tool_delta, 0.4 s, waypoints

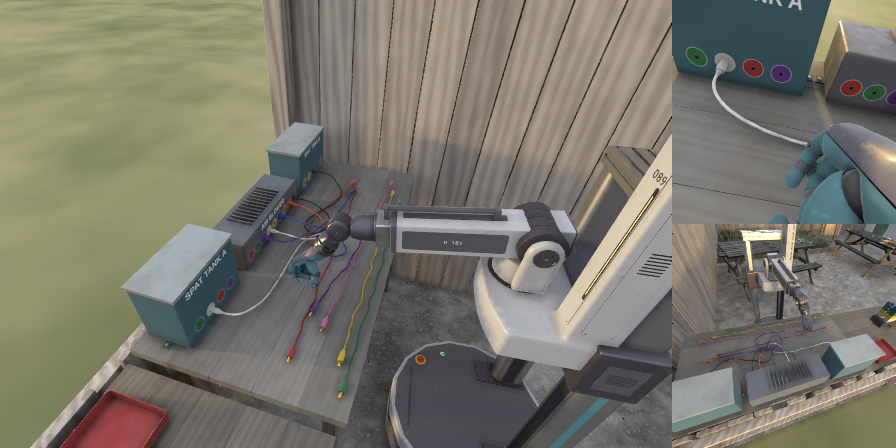R -84 816 724, -2 89 -45, -84 23 50, 10, tips 17 27 104, 18 69 105, 7 36 86, -9 31 78, -18 32 70. Base. Camera 902, 1 62 78, 100 -2 0

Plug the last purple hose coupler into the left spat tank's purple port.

R456479522518491469499t500500500i500500499m500500500r500499499l500500500 B500500500
